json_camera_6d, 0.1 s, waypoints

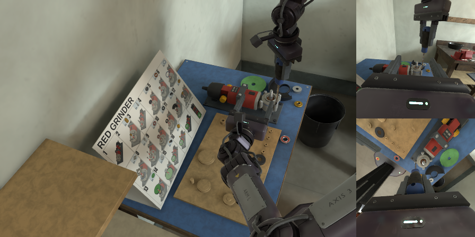R 321 -145 977, 17 64 75, -30 -69 66, 33. L 235 -50 947, 43 -72 55, 90 26 -36, 75. Base. Camera 898, -12 -65 -75
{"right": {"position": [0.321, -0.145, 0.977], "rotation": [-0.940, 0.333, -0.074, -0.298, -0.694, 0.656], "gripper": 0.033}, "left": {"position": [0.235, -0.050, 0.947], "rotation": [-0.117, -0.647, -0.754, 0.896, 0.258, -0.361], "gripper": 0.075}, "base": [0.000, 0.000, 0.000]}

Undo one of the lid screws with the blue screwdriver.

{"right": {"position": [0.320, -0.143, 0.979], "rotation": [-0.299, 0.769, -0.565, -0.944, -0.151, 0.294], "gripper": 0.000}, "left": {"position": [0.235, -0.050, 0.947], "rotation": [-0.115, -0.652, -0.749, 0.895, 0.259, -0.363], "gripper": 0.075}, "base": [0.001, 0.000, 0.000]}
